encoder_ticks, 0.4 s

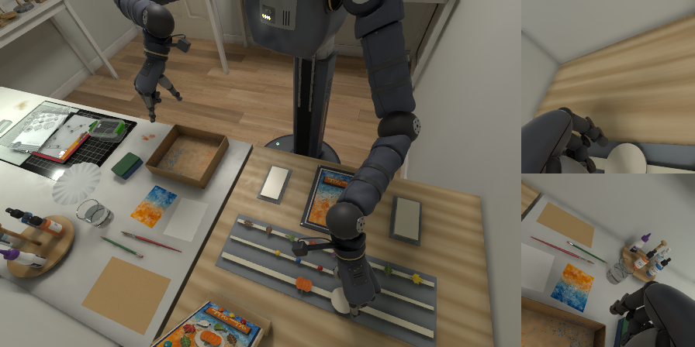R joints 78 53 -80 129 49 -86 75, 481 -167 242, 0 0 -100, 100 0 0, 65, tips 15 -8 124, 15 99 126, 6 44 74, -10 40 66, -21 39 59. L joints 23 36 -11 77 7 -75 57, 580 499 42, 0 1 -100, -60 -80 -1, 47, tips 15 -4 124, 15 -90 126, 6 -43 74, -10 -40 66, -21 -39 59. Torso joints 718. Base. Camera 726 445 705, -39 -41 -83, -60 79 -11
2933,2649,1141,3521,2605,1075,2906,65,15,-8,124,15,99,126,6,44,74,-10,40,66,-21,39,59,2314,2463,1920,2929,2130,1193,2692,47,15,-4,124,15,-90,126,6,-43,74,-10,-40,66,-21,-39,59,718,0,0,2048

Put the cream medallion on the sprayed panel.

2933,2649,1141,3520,2605,1075,2905,65,15,-8,124,15,103,124,6,44,74,-10,40,65,-21,39,59,2335,2439,1908,2856,2097,1242,2707,47,15,-5,124,15,-89,125,6,-43,74,-10,-41,65,-21,-39,59,718,0,0,2048
